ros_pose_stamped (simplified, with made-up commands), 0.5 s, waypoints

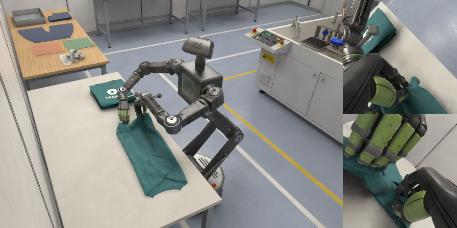R 476 -154 46, 16 49 -86, 24 83 51, 15, tips 16 37 121, 21 65 124, 4 71 124, -13 69 122, -27 72 109. L 363 -135 85, 0 0 -100, 7 100 0, 1, tips 15 -33 125, 22 -48 125, 3 -49 125, -13 -47 121, -28 -49 110. Base. Camera 988 1420 1274, -39 -72 -58, -89 46 2
right_pose: {position: {x: 0.4756, y: -0.1542, z: 0.0457}, orientation: {x: 0.137, y: 0.955, z: 0.261, w: 0.045}}
right_gripper: {position: 0.0154}
right_thumb: {thumb_x: 0.0163, thumb_y: 0.0373, thumb_z: 0.1210}
right_index: {index_x: 0.0210, index_y: 0.0649, index_z: 0.1239}
right_middle: {middle_x: 0.0039, middle_y: 0.0706, middle_z: 0.1241}
right_ring: {ring_x: -0.0128, ring_y: 0.0694, ring_z: 0.1215}
right_little: {little_x: -0.0275, little_y: 0.0717, little_z: 0.1092}
left_pose: {position: {x: 0.3633, y: -0.1354, z: 0.0851}, orientation: {x: 0.034, y: 0.999, z: 0.002, w: 0.001}}
left_gripper: {position: 0.0007}
left_thumb: {thumb_x: 0.0151, thumb_y: -0.0328, thumb_z: 0.1246}
left_index: {index_x: 0.0225, index_y: -0.0481, index_z: 0.1250}
left_middle: {middle_x: 0.0032, middle_y: -0.0489, middle_z: 0.1252}
left_ring: {ring_x: -0.0130, ring_y: -0.0473, ring_z: 0.1213}
left_little: {little_x: -0.0279, little_y: -0.0486, little_z: 0.1096}
base: {forward: 0.0000, left: 0.0000, turn_left: 0.000}

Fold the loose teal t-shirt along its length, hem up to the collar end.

right_pose: {position: {x: 0.5149, y: -0.1677, z: 0.0619}, orientation: {x: 0.083, y: 0.978, z: 0.191, w: 0.023}}
right_gripper: {position: 0.0393}
right_thumb: {thumb_x: 0.0149, thumb_y: 0.0195, thumb_z: 0.1243}
right_index: {index_x: 0.0210, index_y: 0.0741, index_z: 0.1256}
right_middle: {middle_x: 0.0039, middle_y: 0.0742, middle_z: 0.1255}
right_ring: {ring_x: -0.0128, ring_y: 0.0737, ring_z: 0.1216}
right_little: {little_x: -0.0275, little_y: 0.0773, little_z: 0.1094}
left_pose: {position: {x: 0.3634, y: -0.1415, z: 0.0589}, orientation: {x: 0.034, y: 0.999, z: 0.006, w: 0.001}}
left_gripper: {position: 0.0000}
left_thumb: {thumb_x: 0.0171, thumb_y: -0.0527, thumb_z: 0.1177}
left_index: {index_x: 0.0201, index_y: -0.0379, index_z: 0.1211}
left_middle: {middle_x: 0.0040, middle_y: -0.0438, middle_z: 0.1226}
left_ring: {ring_x: -0.0130, ring_y: -0.0471, ring_z: 0.1212}
left_little: {little_x: -0.0278, little_y: -0.0485, little_z: 0.1096}
base: {forward: 0.0000, left: 0.0003, turn_left: 0.000}
